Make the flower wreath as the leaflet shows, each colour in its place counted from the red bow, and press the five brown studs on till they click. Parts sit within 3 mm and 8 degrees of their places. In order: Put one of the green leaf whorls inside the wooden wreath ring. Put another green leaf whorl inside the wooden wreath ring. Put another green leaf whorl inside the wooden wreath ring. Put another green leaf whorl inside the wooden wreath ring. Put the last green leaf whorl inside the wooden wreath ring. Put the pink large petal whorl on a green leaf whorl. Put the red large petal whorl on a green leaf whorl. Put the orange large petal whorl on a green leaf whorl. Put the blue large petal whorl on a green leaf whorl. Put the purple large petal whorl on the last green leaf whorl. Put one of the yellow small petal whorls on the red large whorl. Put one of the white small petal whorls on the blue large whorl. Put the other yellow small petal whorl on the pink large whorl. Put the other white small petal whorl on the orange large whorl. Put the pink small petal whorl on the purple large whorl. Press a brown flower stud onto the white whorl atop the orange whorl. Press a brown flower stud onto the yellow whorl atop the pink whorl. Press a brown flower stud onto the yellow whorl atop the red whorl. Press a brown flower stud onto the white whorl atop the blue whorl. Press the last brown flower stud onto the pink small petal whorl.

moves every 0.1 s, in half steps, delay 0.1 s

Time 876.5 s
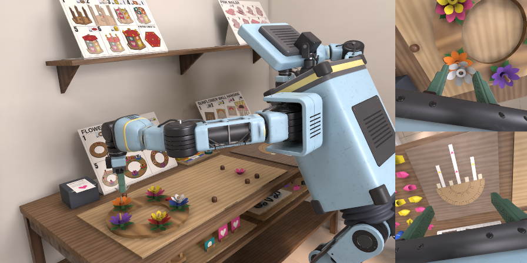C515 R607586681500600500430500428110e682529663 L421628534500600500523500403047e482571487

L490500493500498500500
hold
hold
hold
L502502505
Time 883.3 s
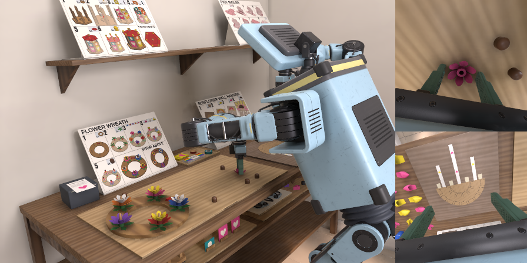C515 R607586681500600500430500428110e682529663 L539648607500600500499500400059e492585547

L500500500500500500476
hold
hold
hold
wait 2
L490498489500498500500
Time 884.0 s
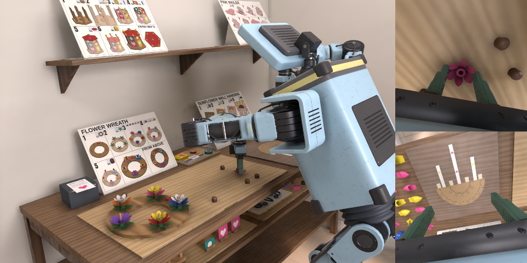C515 R607586681500600500430500428110e682529663 L539648607500600500499500400047e492585547

L473494476500496500500
L452488455500492500500
L435482437500492500500
L426480429500492500500e462476405
L421478425500490500500e469474400
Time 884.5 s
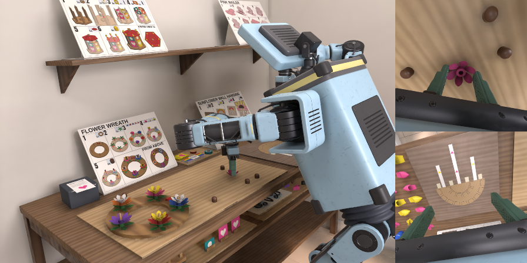C515 R607586681500600500430500428110e682529663 L528645597500600500504500400047e486583535

L419478424498490499500e476478394
L420480422498490499500e485480393
L419480424500492500500e492482392
L421480425500492500500e499480395
L422480423498490499500
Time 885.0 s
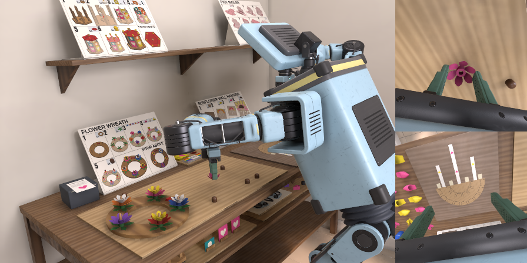C515 R607586681500600499430500428110e682529663 L504639574500600501513501401047e480576500

L419478424499490502500
L419478424499490502500
L420480422500492500500
L420480422498492499500
L419482424498490499500
